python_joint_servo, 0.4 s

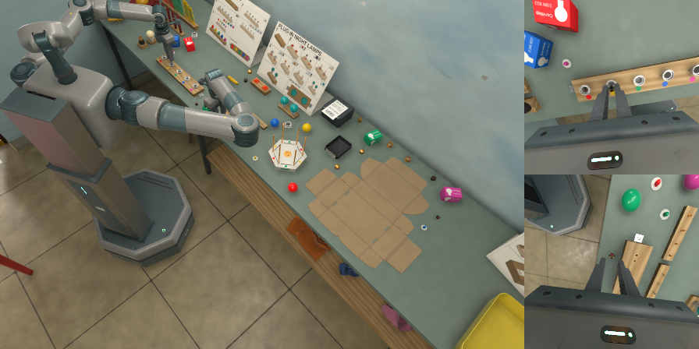R joints 74 90 -82 138 -96 85 -16, 356 -442 74, 0 0 -100, 90 -43 0, 29. L joints 95 8 -104 74 98 -79 33, 671 -17 77, 0 0 -100, -53 -85 0, 15. Torso joints 639. Base. Camera -629 -973 1364, 50 16 -85, 32 -95 1
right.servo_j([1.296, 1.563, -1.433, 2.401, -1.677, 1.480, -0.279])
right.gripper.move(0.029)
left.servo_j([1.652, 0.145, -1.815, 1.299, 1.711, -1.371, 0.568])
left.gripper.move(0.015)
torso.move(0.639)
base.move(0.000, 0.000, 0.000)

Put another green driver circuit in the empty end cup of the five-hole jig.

right.servo_j([1.296, 1.556, -1.432, 2.401, -1.678, 1.483, -0.272])
left.servo_j([1.652, 0.147, -1.815, 1.302, 1.711, -1.370, 0.568])
left.gripper.move(0.000)
